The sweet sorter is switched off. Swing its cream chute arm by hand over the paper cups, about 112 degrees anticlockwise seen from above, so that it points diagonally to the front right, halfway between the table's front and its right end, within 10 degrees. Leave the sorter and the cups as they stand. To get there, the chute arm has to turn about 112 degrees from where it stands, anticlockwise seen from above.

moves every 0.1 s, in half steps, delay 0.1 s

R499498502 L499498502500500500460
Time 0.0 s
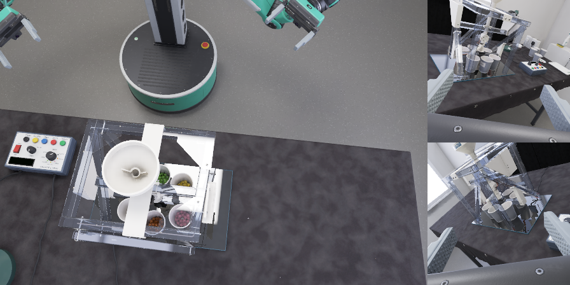C569 R361692391562513423424532444110e284741493 L551694409429507430430485570110e567765497

L491502493501498496460
L478508480505496491460
L459516462507494485460
L442524444510492477460
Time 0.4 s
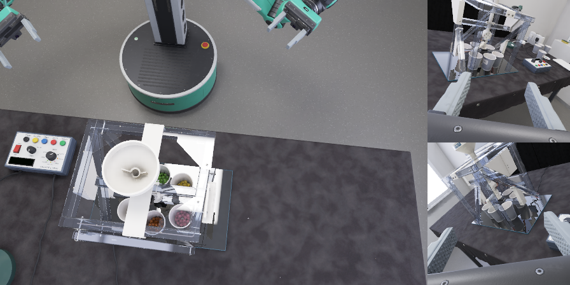C569 R361692390562513423424532444110e284740493 L548695405431512429428487568058e568764497

L431528433511490473460
L428530430511490473472
L426530429511490473500
R500498503 L427530432510488475500e538422461
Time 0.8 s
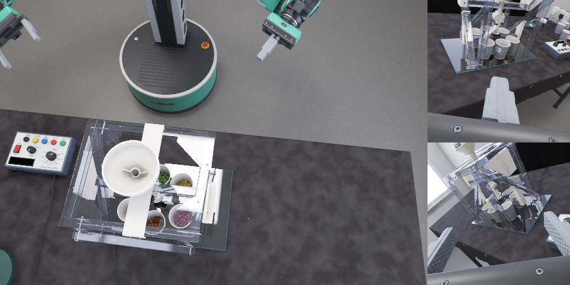C569 R361692390562513423423532444110e284740493 L533702390440530426422496562000e575755494

L427528432507488475500e534418453
L430526434506490477500e526416444
L433526437506488477500e507438427
L436526439505488478500e473486405
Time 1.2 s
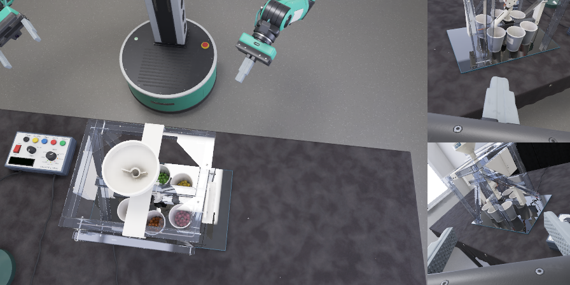C569 R361692390562513423423532444110e284740493 L517708375453545424417508556000e582737484

L433524437502490478500e448516392
L429524431500488477500e433522388
L428524430499488479500e425522392
L426522429498488480500
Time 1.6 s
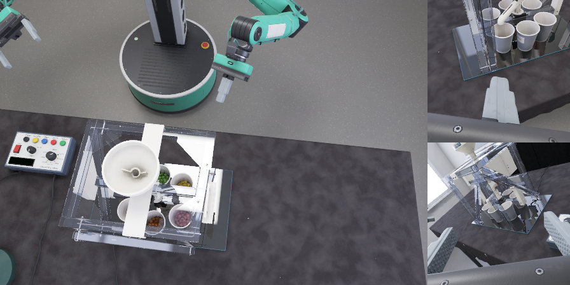C569 R361692390562513423423532444110e284740493 L502714360468553422415521549000e573737463

L427522427496488479500
L429522426493488479500
L430522424491488480500
L436520426489488481500
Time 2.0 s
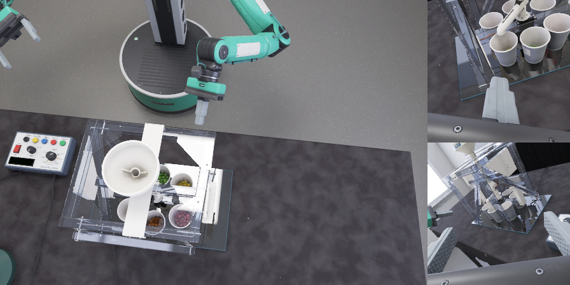C569 R361692390562513423423532444110e283740493 L485721342485554417416537539000e552741440

L442518428488490486500
L448516433487490487500
L454514438487492487500
L461510443486492489500e463474466
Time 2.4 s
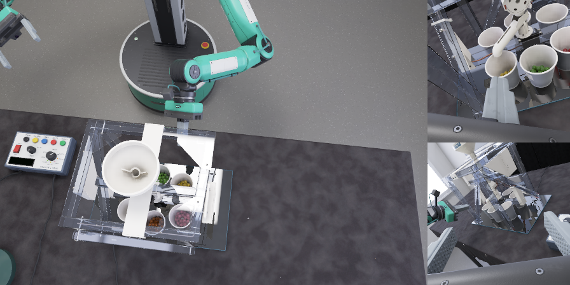C569 R361692390562513423424532444110e283740493 L475724329495549413418548531000e540742432

L467510448487494490500e495434465
L477508459491494493500e508418468
L487504472494496495500e506432477
L496500486e502466488
